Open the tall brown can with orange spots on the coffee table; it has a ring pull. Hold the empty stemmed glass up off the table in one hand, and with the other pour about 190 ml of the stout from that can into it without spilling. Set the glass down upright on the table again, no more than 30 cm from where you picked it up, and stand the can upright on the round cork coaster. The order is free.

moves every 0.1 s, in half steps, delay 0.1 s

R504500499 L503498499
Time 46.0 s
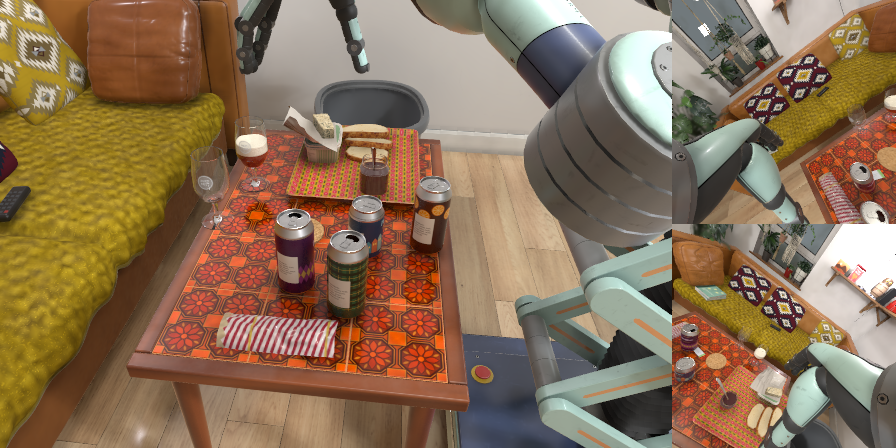C536 R553538507500600500401500511096t515488623i521606624m504606625r487607622e638538537 L494545387500600500599500489096t515512623i521394624m504394625r487393622e547530312

Rm500498500
Ri498500500m500481499r500489501
Ri496500500m500456485r500458494
Ri495500500m502445462r502437467
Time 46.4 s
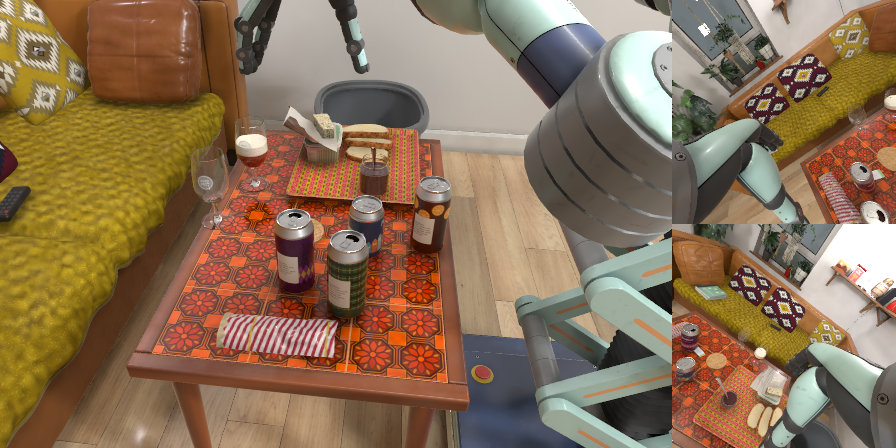C536 R553538507500600500401500511096t515488623i520606624m504594625r487599622e638538537 L494545386500600500599500489096t515512623i521394624m504394625r487393622e547530312

Rm502459456r503449447
Ri498500500m502482469r502478457
Rr501496479
Rm500499494r500499493
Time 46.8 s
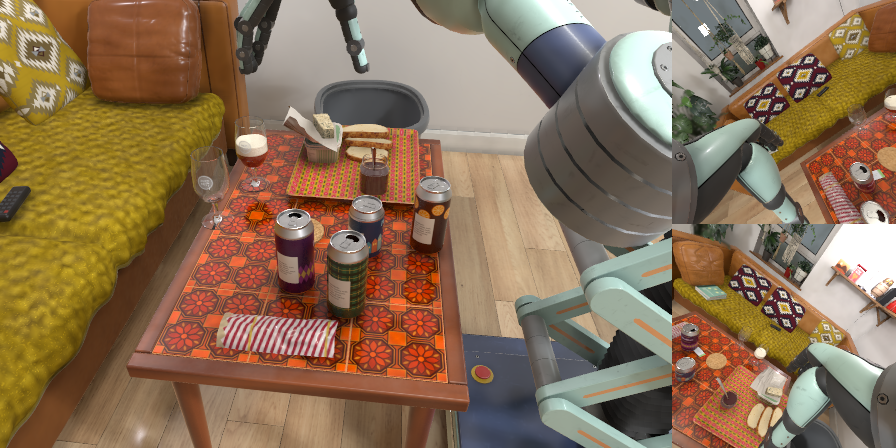C536 R553538507500600500401500511071t515488623i516605624m506544579r490540571e638538537 L494545386500600500599500489096t515512623i521394624m504394625r487393622e547530312

Rt500501500m500500495r500500495
R503506497500498500500 L508504503504500499500
R502514488500496500500t500502501i500498501 L513514506509500499500
R502528475500490500500 L521528512516502497500
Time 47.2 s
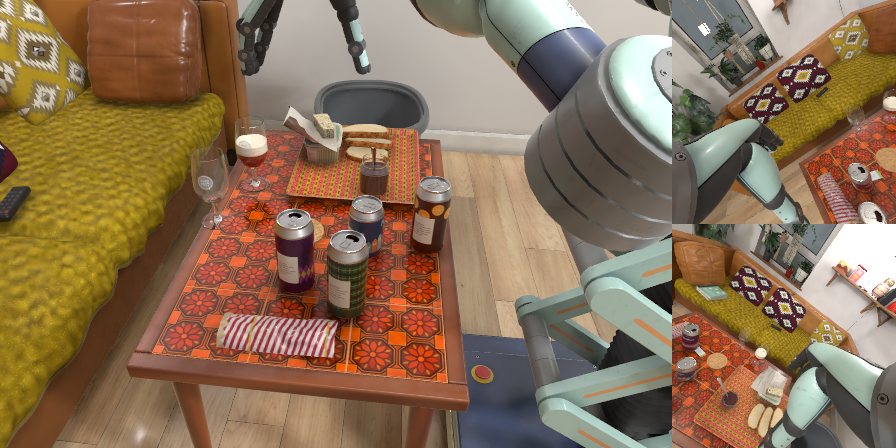C536 R553539506500600500400500510070t515489623i515605624m506544574r490540566e638538537 L495546387500600502599500489096t515512623i521394624m504394625r487393622e547531312

R500540464499486502500t500503501i500499500 L530542517525502496500
R499550455499482502500i500498501 L539552522532502494500t500499500i500501500m500501500r500501500
R499556449500480500500t500502501 L542558525534502493500t500499500
R497558448500480500500t500503500i500499500 L543560528534504493500t500497501i500502501m500502500r500501500
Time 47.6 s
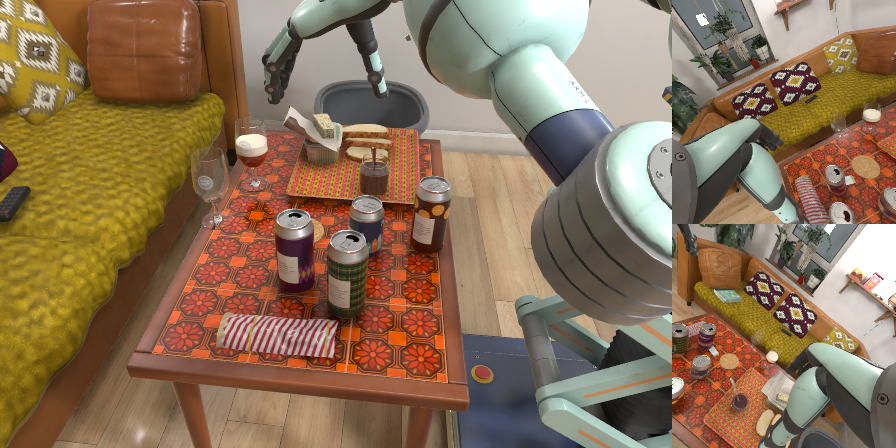C536 R552548498500600500400500499066t515491624i516601625m506544574r490540566e641537537 L502556392503598521599499487096t515511623i521395624m504394625r488394622e548541307

R495558447500478500500t500509502i500494502m500500499r500500499 L543562528536504493500i500502501m500503500r500503500
R498558446499478502500t500501500i500499500m501500500r501500500 L541562527537502492500t500500501i500500501m500501500r500501500
R498560444499480502500t500502500i499497500m500500501r501500500 L543564528537502492500t500499500i500501500m500501500r500502500e530572474
R498558446500480500500i500498499m500500501r500500501 L543564528536504493500t500501500i500499500m500499500r500499500e536574476
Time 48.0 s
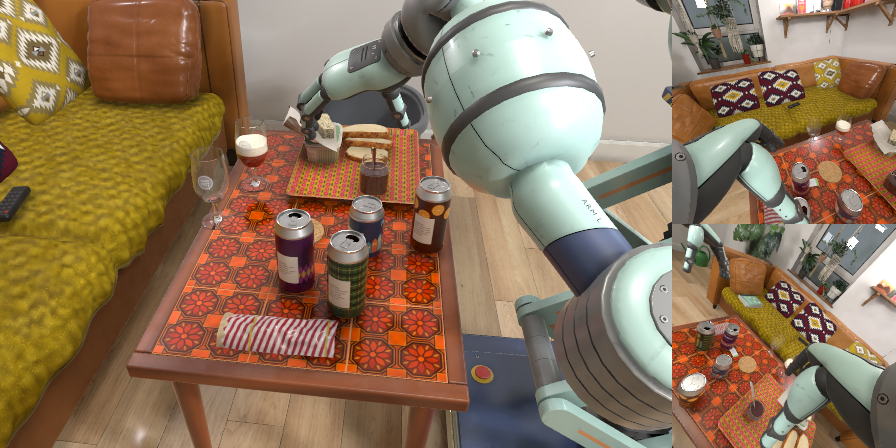C536 R551563484500600500402500481060t515496625i515598626m506544574r491540566e638542537 L512571400510587549599497484096t515510623i521397625m504396625r488396622e555560298

R495558447500478500500i500497499r499500500 L543564528536504493500t500499501i500499500m500501500r499500500e540578482
R495558447500478500500t500502499i500496499 L543564530537502492500m500501500r500499500
R498558446500480500500t500503500i500497500 L543564528537502492500i500499500r500501500
R498556446499480502500t500504500i500496500 L543564528536504493500
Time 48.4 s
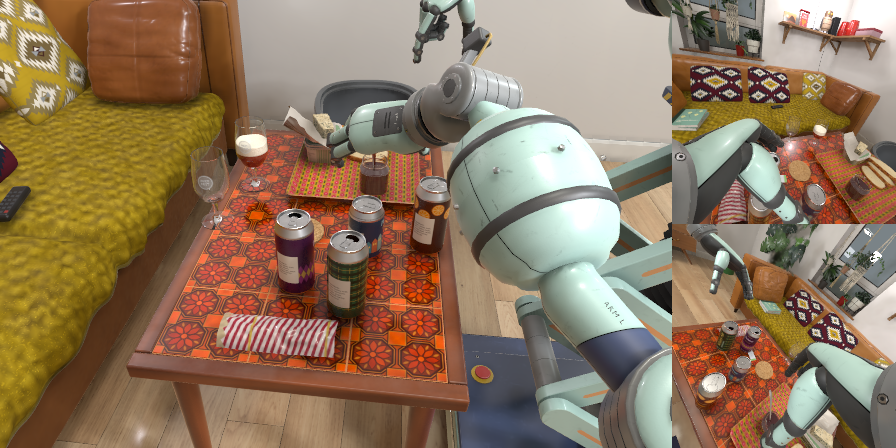C536 R549576472500600500406500466054t515498625i515592625m506544575r490540566e631551536 L521585407516569570598497481096t515509624i521397625m504397625r487396622e565577294

R495556447499480502500t500505500 L543564528536504493500
R496558446500478500500i500496497 L545566530536502493500
R496558446500478500500t500504498i500497496 L544566532534502493500t500499500i500499500m500501500r500501500
R496558446500480500500t500504495i500497494 L544566532536502493500
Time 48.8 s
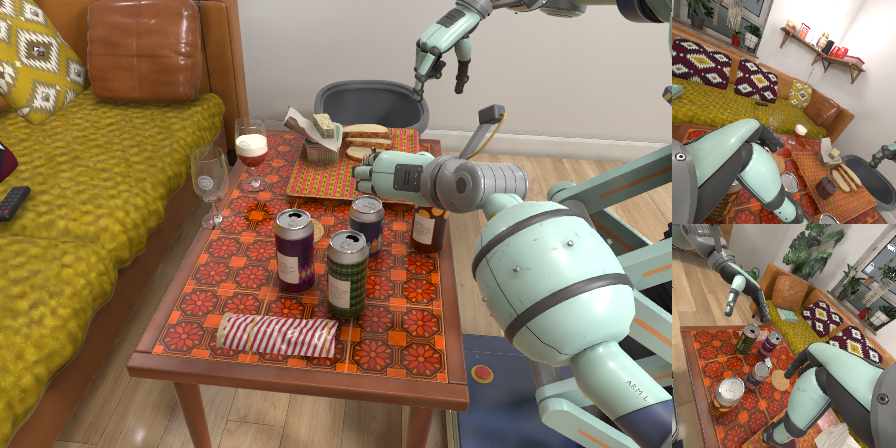C536 R548589460500600500413500451046t515504624i515587623m506544575r490540566e624561532 L530598414521547586598497478096t515509624i521398626m504397625r487397622e578593294

R495556447500480500500t500506495i500497498 L543564530536502493500i500498499
R496554450500480500500t500511501i500489500m500500498r500500498 L545566530537504492500t500499501i500499500
R497550453499482502500t500499500i500499498m500500499r501500500 L544566532537504492500i500501500m500501500r500501500
R497542461499486502500t500501493i500500494 L542564532534502493500
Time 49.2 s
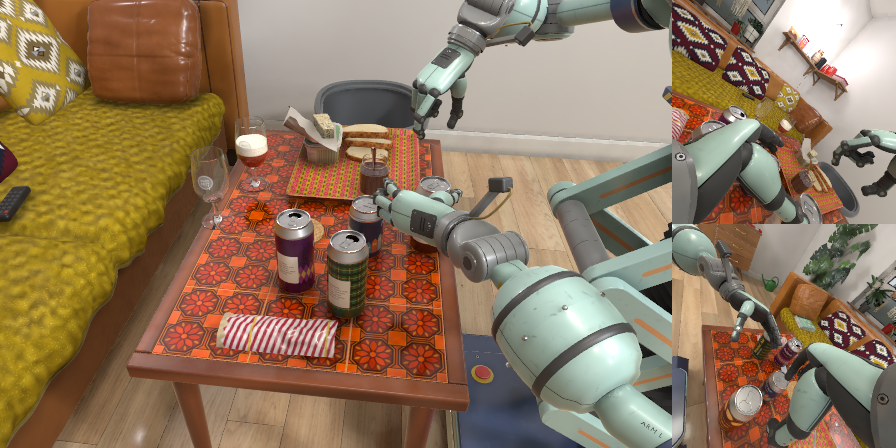C536 R547601449500600500421500439034t515512622i515580620m506544573r490540565e617572527 L539612421525521594597498475095t515508624i521397625m504398625r487398622e590604297

R499528472500490500500t500503496i500499500r501500500 L539558528532502494500
R501514485500494500500t500516496i501487499m500500497r500500497 L534546524527502497500t500501500
R501504496t499499497i499501498m500500501r499500500 L522530516518500498500
Rt500502498i500498497m500500501r499500500 L516514510510500497500
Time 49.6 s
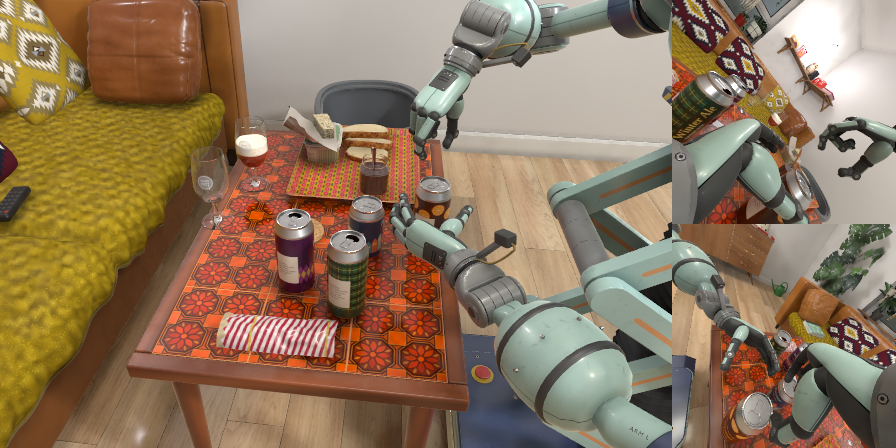C536 R546605445500600500424500435024t515520616i516574617m506544572r490540564e615575524 L545622426526502597597500474094t515508624i521399625m504399625r487398622e591607302

Rt501507498i501493497m500500498r500501499
Rt500496500i500503500m500500501r500500501
Rt500501499i500499499m500500499r500500499 L502498501
Rt499490498i499510499m500500502r500500502
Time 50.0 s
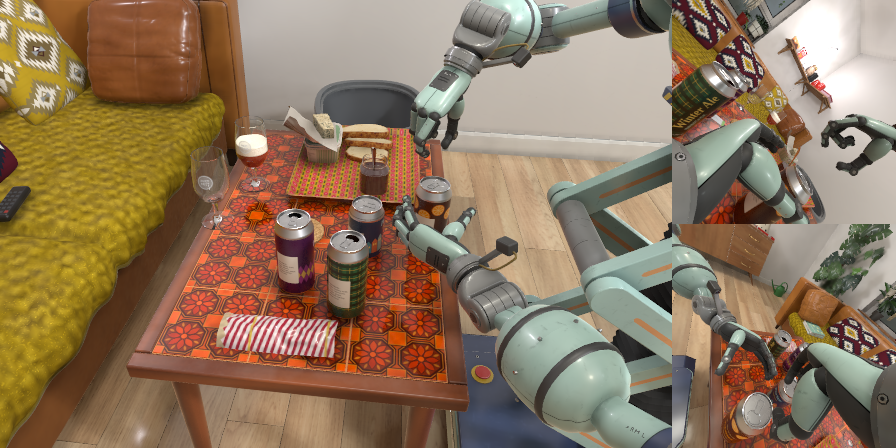C536 R546605445500600500424500435026t516518615i516575615m506543573r490540565e615575524 L546623427526500596596500474094t515508624i521399625m504399625r487398622e591607302

Rt500497500i500502499r500500501
Rt500494499i500506500
R503498499i500503500m500500501 L504494499
hold
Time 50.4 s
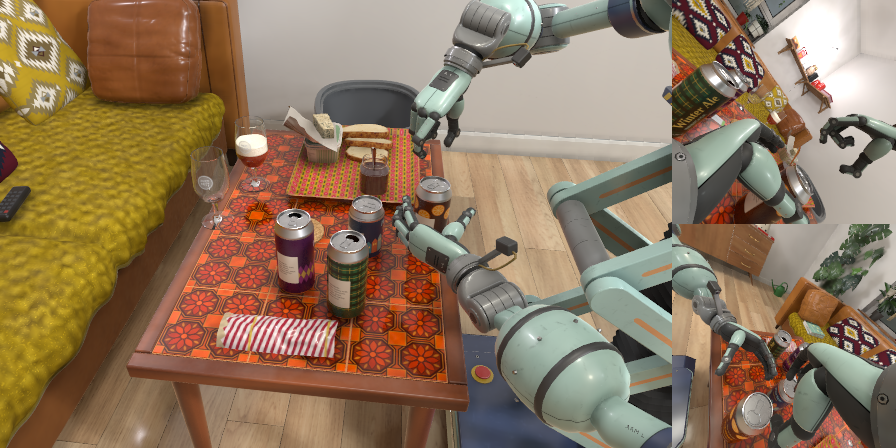C536 R546605445500600500424500435035t515512614i516581614m506544574r490540566e615575524 L546623427526500596596500474094t515508624i521399625m504399625r487398622e591607302

hold
L504500501
R504500501 L506508508
R506506502 L508520520
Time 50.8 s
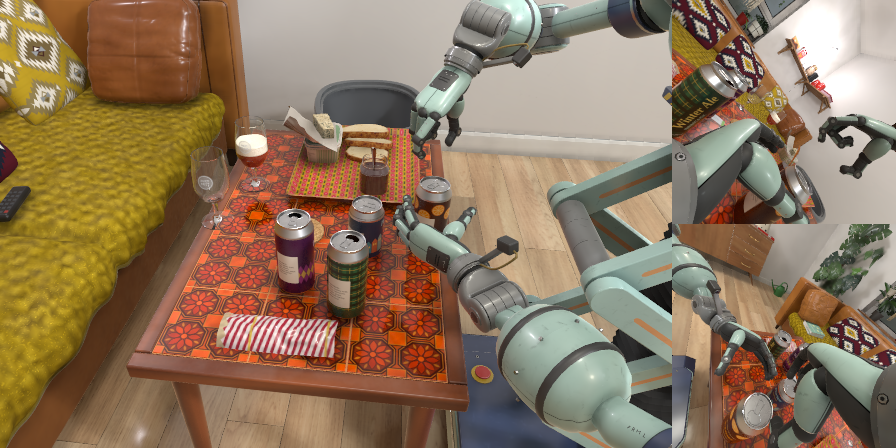C536 R546605445500600500424500435037t515510613i515583614m506543574r490540566e615575524 L546623427526500596596500474094t515508624i521399625m504399625r487398622e591608302

R508512503500502500500 L510534533
R509518503500504500500 L512546544t500499500i500501500
R511522504500504500500 L512546551
R513522505500504500500 L511538553m500501500r500501500
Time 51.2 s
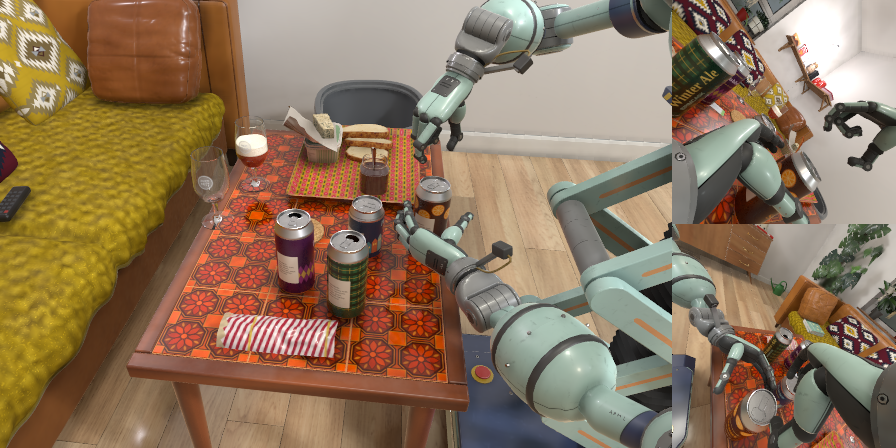C536 R547608446500600500423500436037t515510613i515583614m506543574r490540566e617576525 L548631435526500596596500474094t515508624i521399625m504399625r487398622e591611309

R513522505500504500500 L510524550
R511522504500504500500 L509514548
R511522504500504500500 L508508545t500498500i500502500m500501500
R509520503500504500500 L507504541t499500500i500501500
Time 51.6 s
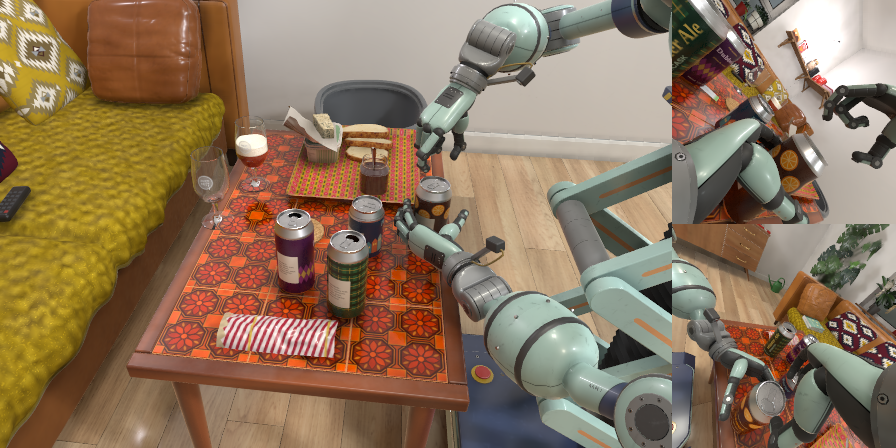C536 R550614447500600500421500439037t515510613i515583614m506543574r490540566e622576526 L550637447526500596596500474091t515506625i521400625m504400625r487399622e591614323

R508514503 L505500529i500499500
R506508502 L504500518t500501500i500499500
L504500508
hold
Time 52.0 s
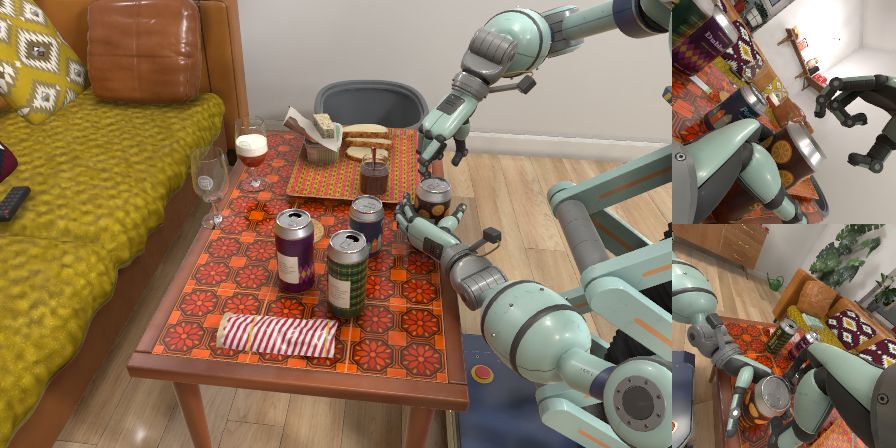C536 R551616447500600500420500440037t515510613i515583614m506543574r490540566e623577526 L550637452526500596596500474092t515507625i521400625m504400625r487399622e591615327

R502500501499502502500
hold
R503498499500500500500
hold
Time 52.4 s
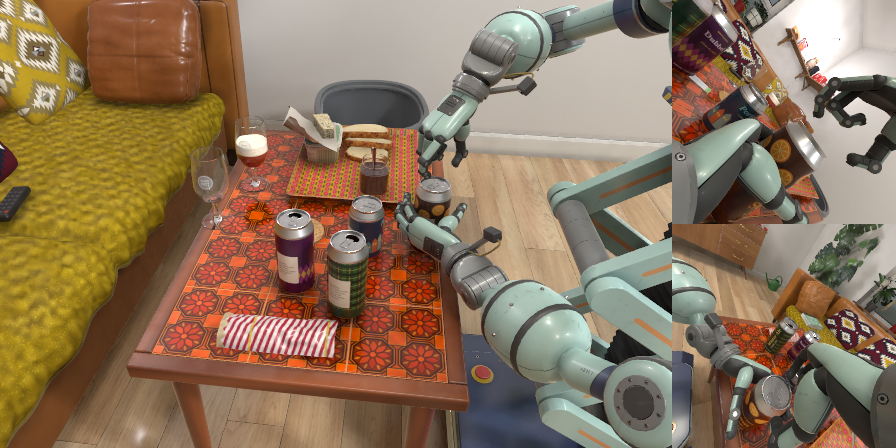C536 R551617447500600500420500440037t515510613i515583614m506543574r490540566e624577526 L550637452526500596596500474091t515507625i521400625m504400625r487399622e592615327

hold
Lt500499500i500502500m500502500r500502500
Lt500496500i500505500m500505500r500505500
Li500505500m500505500r500505500
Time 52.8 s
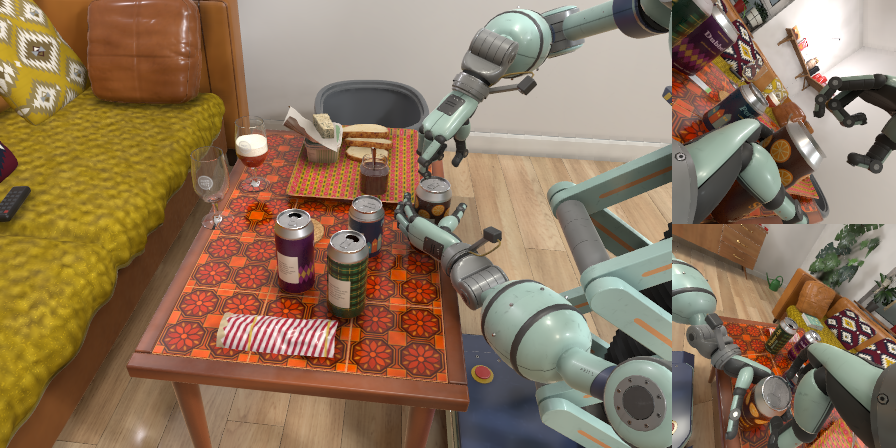C536 R551616447500600500420500440037t515510613i515583614m506543574r490540566e623577526 L550637452526500596596499474089t515506625i521402625m504401625r487400622e592615327

Lt500496500i500505500m500505500r500505500
Lt500496500i500505500m500505500r500505500
Lt500496500i500505500m500505500r500505500
Lt500497500i500505500m500505500r500505500
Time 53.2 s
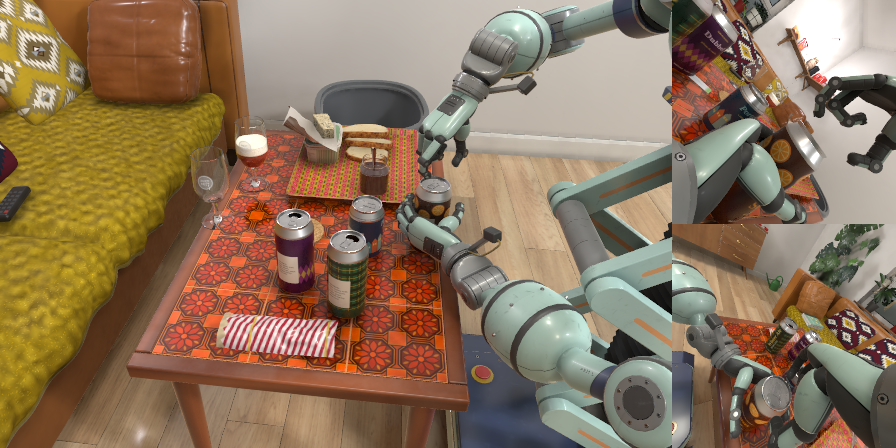C536 R551616447500600500420500440037t515510613i515583614m506543574r490540566e623577526 L550637452526500596596499474075t515499625i521409625m504409625r488408621e592615327

Lt500497500i500505500m500505500r500505500
Lt500497500i500505500m500505500r500505500
Lt500497500i500505500m500505500r500505500
Lt500497500i500505500m500505500r500505500
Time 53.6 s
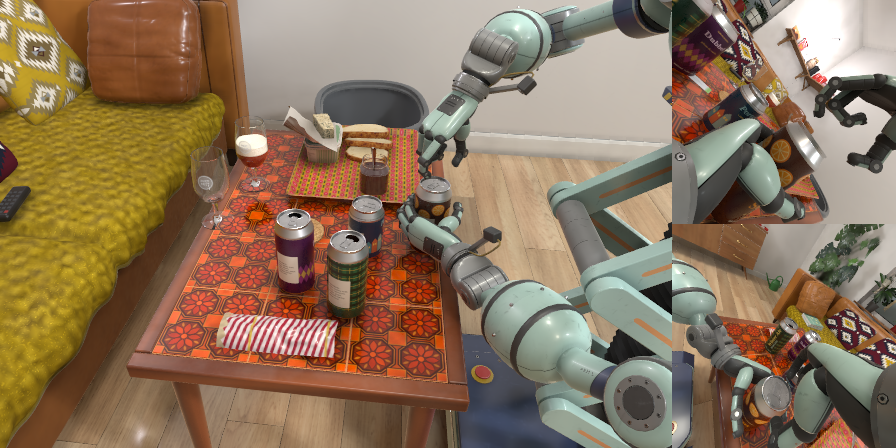C536 R551616447500600500420500440037t515510613i515583614m506543574r490540566e623577526 L550637452526500596596499474067t515496625i521415625m504414625r488413621e592615327

Lt500497500i500505500m500505500r500505500
Lt500497500i500505500m500505500r500505500
Lt500497500i501500500m500505500r500505500
Lt500497500i500499500m500505500r500505500
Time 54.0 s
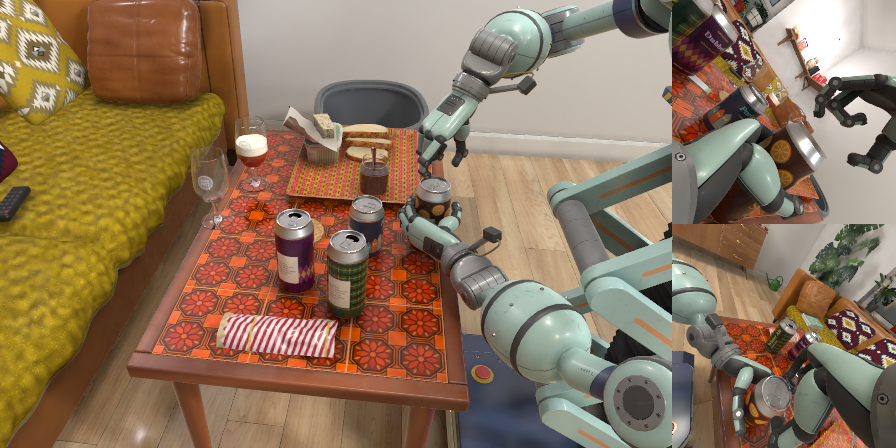C536 R551616447500600500420500440037t515510613i515583614m506543574r490540566e623577526 L550637452526500596596499474058t515493625i521420625m504420625r488419621e592615327

Lt500496500i500498500m500505500r500505500
Lt500496500m500505500r500505500
Lt500496500m500505500r500505500
Lt500495500m500505500r499500500
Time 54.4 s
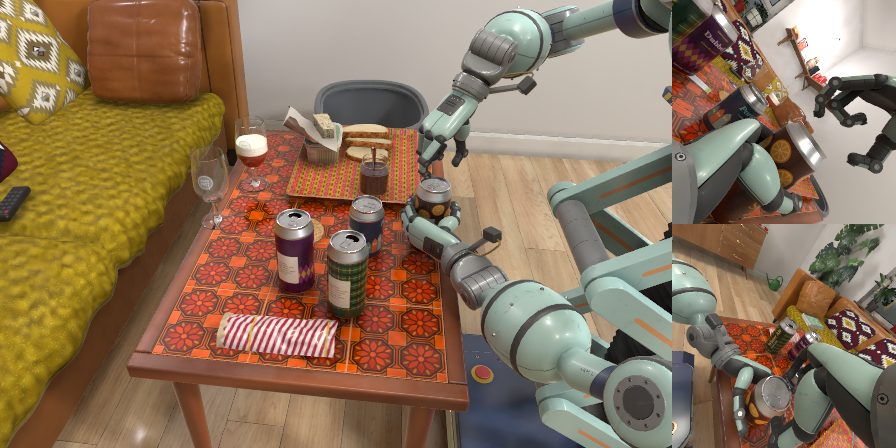C536 R551616447500600500420500440037t515510613i515583614m506543574r490540566e623577526 L550637452526500596596499474051t515489625i521418625m504427625r488425622e592615327

Lt500495500m500505500r500499500
Lt500495500m500505500
Lt500500499m500505500
Lt500499500m499500500
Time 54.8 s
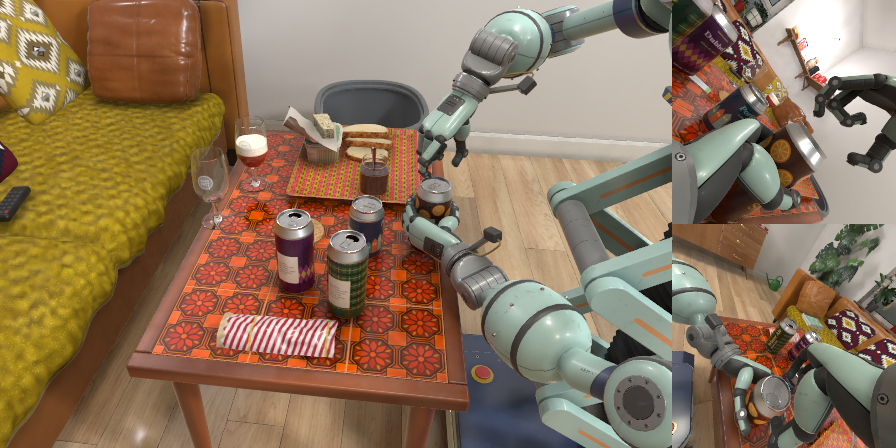C536 R551616447500600500420500440037t515510613i515583614m506543574r490540566e623577526 L550637452526500596596500474044t515484625i521418625m504432625r488425622e592615327

Lt500493499i500504500m500501499r500501500
Lt501485498i500508499m500502498r500502500
Lt501482497i500510499m500505498
Lm500506498r500502500
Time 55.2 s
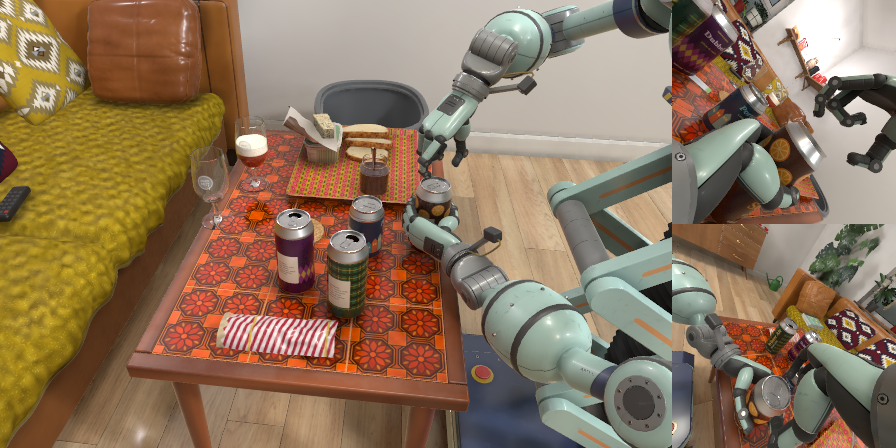C536 R551616447500600500420500440037t515510613i515583614m506543574r490540566e623577526 L550637452526500596596500474036t516478623i521423625m504433625r488426622e592615327

Lt500487498i500508500m500508498r500503499
Lr500504499
Lt500487498
Lr500502500
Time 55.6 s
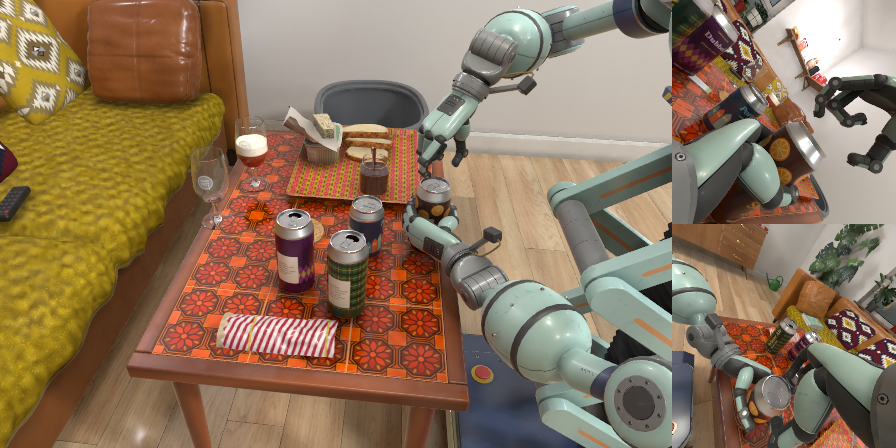C536 R551616447500600500420500440037t515510613i515583614m506543574r490540566e623577526 L550637451526500597597500474034t516478623i521423625m504434625r488427621e592615327

R502500501
R503504499
R503508499
R505508498500502500500
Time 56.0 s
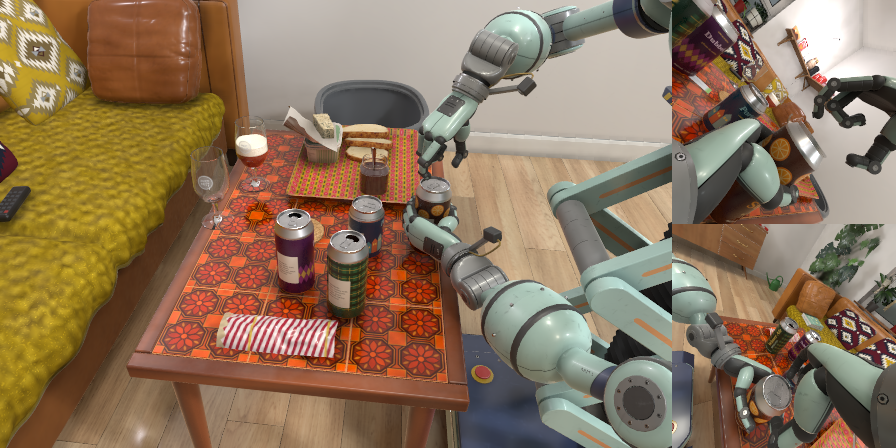C536 R551617447500600500420500440037t515510613i515583614m506543574r490540566e623577526 L550637451526500597596500474034t516478623i521423625m504434625r487427621e592615327

R505508498
R503508497
R503510497
R503510497
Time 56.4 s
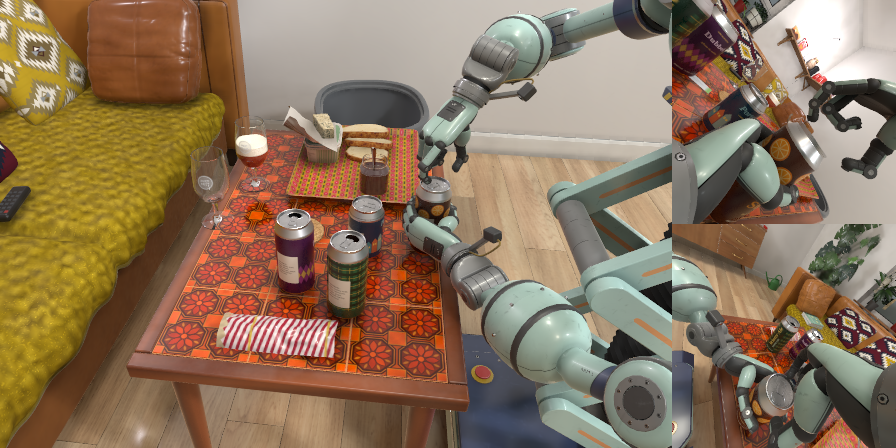C536 R551619447500600500419500441037t515510613i515583614m506543574r490540566e624578525 L550637451526500596596500474034t516478623i521423625m504434625r487427621e592615327

R503508499
R502506501
R502506501
R502504501
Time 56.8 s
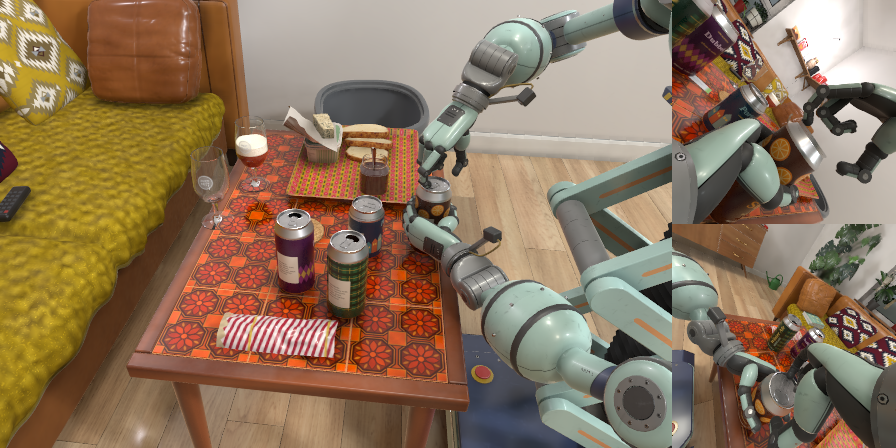C536 R551621446500600500419500441037t515510613i515583614m506543574r490540566e624579525 L550637451526500596596500474034t516478623i521423625m504434625r487427621e592615327

R502504501
R502506501
R502498501 L502498501
Ri499501501
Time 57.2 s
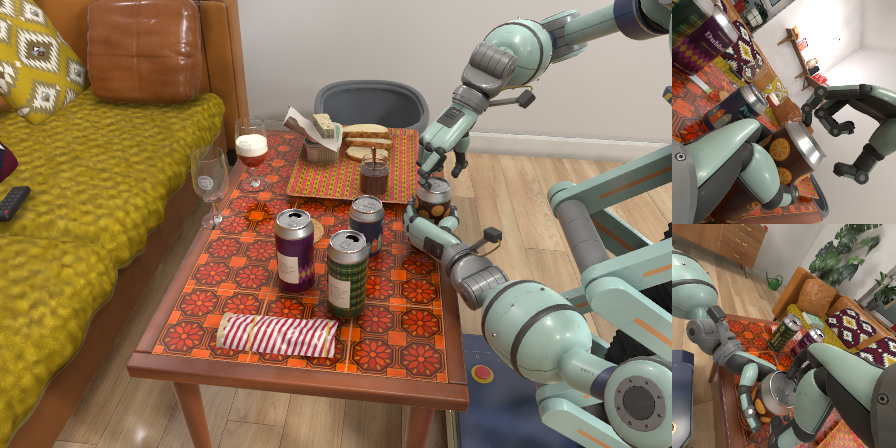C536 R551622446500600500420500441037t515510613i515582614m506543574r490540566e624579525 L550637451526500596596499474034t516478623i521423625m504434625r487427621e592615327

hold
hold
L503498499
hold
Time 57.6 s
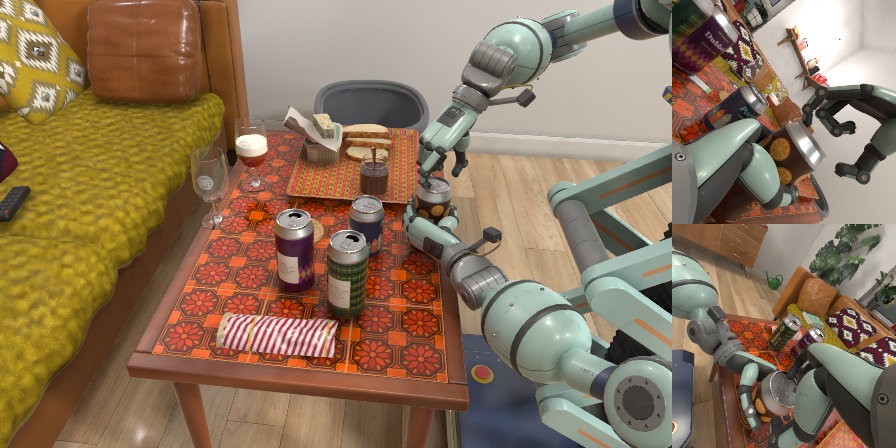C536 R551621446500600500419500441037t515511613i515583615m506543574r490540566e624579525 L550637451526500596596499474034t516478623i521423625m504434625r487427621e592615327

hold
hold
hold
R506502502
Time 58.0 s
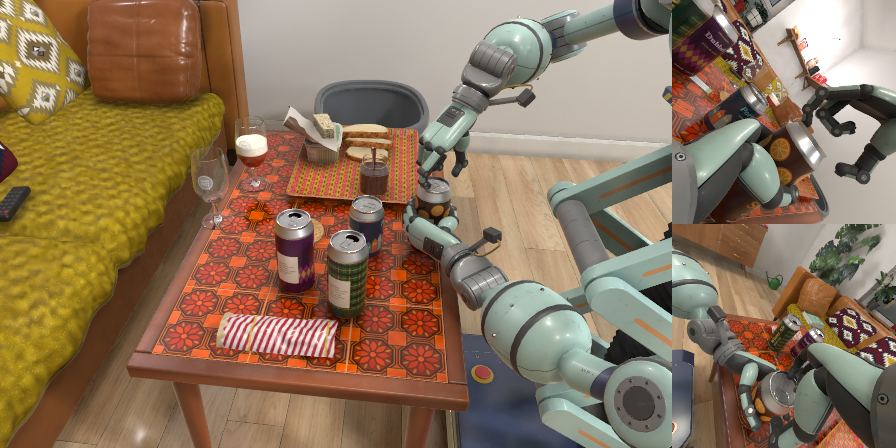C536 R551621446500600500419500441037t515510613i515583615m506543574r490540566e624579525 L550637451526500596596499474034t516478623i521423625m504434625r487427621e592615327

R508502503
R509502505i501500500
R509502505
R511502506
